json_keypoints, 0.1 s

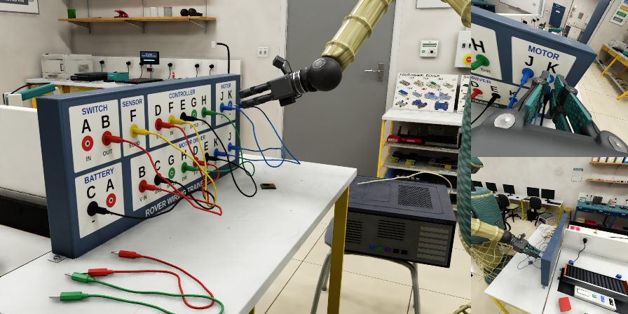R 741 -249 1080, 95 -1 -32, -1 -100 0, 12. Camera 224 888 1233, 42 -87 -25, -90 -44 1
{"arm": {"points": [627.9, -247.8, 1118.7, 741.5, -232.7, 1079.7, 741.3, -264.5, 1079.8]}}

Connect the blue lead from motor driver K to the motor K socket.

{"arm": {"points": [628.7, -247.5, 1118.6, 742.3, -238.4, 1079.7, 742.2, -258.4, 1079.8]}}
